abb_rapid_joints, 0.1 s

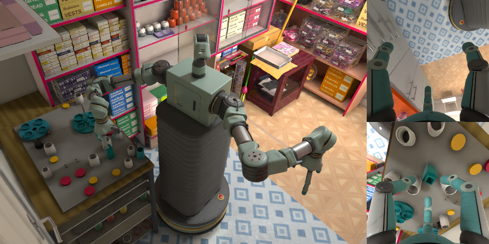R joints 66 49 -59 118 136 -139 127, 431 -246 136, 0 0 -100, 99 -17 0, 58, tips 0 -37 147, 32 18 146, -32 19 147. L joints 102 41 71 115 36 119 71, 50 608 243, 0 0 -100, 0 -100 0, 142, tips 0 82 147, 71 -41 147, -71 -41 147. Torso joints 355. Base. Camera 949 682 1270, -55 -45 -70, -66 76 3
T_ROB_R: MoveAbsJ [66.4,48.5,-58.6,118.2,135.6,-139.2,127.2], vmax, fine, tool0;
T_ROB_R: g_MoveTo 57.8;
T_ROB_R: Set_thumb [0.0,-36.8,146.7];
T_ROB_R: Set_index [32.1,18.4,146.4];
T_ROB_R: Set_middle [-31.7,19.0,146.8];
T_ROB_L: MoveAbsJ [101.8,41.0,70.6,114.8,36.4,119.3,71.4], vmax, fine, tool0;
T_ROB_L: g_MoveTo 142.1;
T_ROB_L: Set_thumb [0.0,82.0,146.6];
T_ROB_L: Set_index [71.1,-41.1,146.5];
T_ROB_L: Set_middle [-71.1,-41.1,146.5];
Set_torso [355.4];
Set_base [0.0,0.0,0.0];

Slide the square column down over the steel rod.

T_ROB_R: MoveAbsJ [66.2,48.0,-58.5,118.0,135.2,-139.1,126.8], vmax, fine, tool0;
T_ROB_R: g_MoveTo 58.2;
T_ROB_R: Set_thumb [0.0,-36.0,146.7];
T_ROB_R: Set_index [32.7,18.1,146.4];
T_ROB_R: Set_middle [-31.2,19.3,146.7];
Set_base [-0.1,-0.1,0.0];
